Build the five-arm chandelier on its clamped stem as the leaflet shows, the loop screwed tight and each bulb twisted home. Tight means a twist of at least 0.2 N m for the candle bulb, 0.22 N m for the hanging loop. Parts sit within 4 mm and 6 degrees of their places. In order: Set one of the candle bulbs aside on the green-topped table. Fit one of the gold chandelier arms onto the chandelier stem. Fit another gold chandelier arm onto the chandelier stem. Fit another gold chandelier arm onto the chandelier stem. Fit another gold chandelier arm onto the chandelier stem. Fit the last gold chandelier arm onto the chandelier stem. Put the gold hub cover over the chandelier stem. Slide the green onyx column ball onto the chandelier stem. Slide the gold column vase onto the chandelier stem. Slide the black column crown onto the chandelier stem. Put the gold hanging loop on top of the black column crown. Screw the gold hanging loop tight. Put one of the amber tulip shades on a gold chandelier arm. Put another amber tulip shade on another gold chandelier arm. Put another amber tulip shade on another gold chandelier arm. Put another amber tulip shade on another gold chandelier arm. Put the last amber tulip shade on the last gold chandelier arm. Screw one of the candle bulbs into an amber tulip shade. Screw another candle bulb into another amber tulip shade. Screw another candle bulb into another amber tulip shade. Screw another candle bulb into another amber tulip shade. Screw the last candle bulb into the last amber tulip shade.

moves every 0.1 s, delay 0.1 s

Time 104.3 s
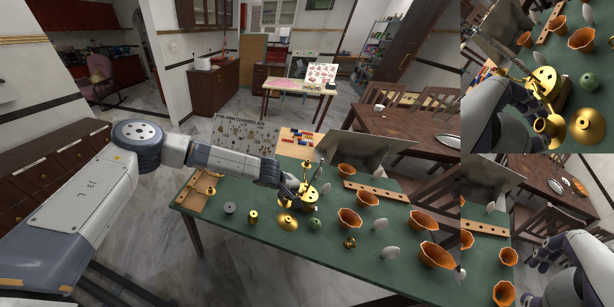C539 R658573297507600506576491565034t515522624i524571625m506572625r490540566l479539560e634550197 L553624335506600505413507451015t515469624i524437626m506440625r490457556l478458551e450551317 E500540

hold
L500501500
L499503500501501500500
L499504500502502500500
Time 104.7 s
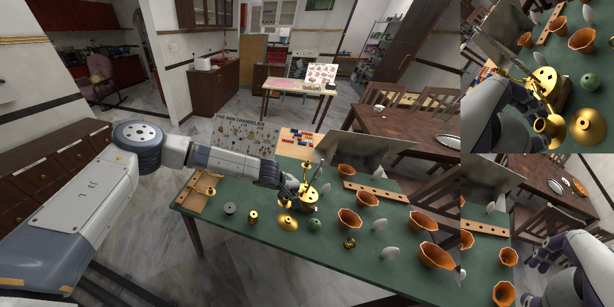C539 R658573297507600506576491565034t515522624i524571625m506572625r490540566l479539560e635550197 L553625335506600505413508451015t515469624i524437626m506440625r490457556l478458551e450552317 E500540

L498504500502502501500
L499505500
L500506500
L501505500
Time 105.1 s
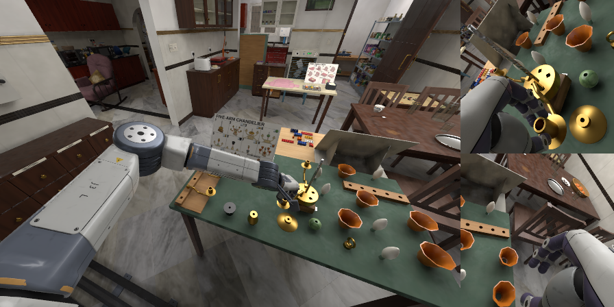C539 R658573297507600506576491565034t515522624i524571625m506572625r490540566l479539560e635550197 L553627335505600507412508453015t515469624i524437626m506440625r490457556l478458551e451553317 E500540

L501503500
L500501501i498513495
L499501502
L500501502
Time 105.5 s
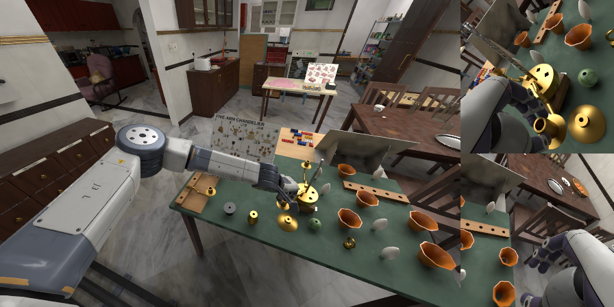C539 R658573297507600506576491565034t515522624i524571625m506572625r490540566l479539560e635550197 L553628335505600507412508453015t515469624i525438626m506440625r490457556l478458551e451554317 E500540

L501502501
hold
L501501500
hold
hold
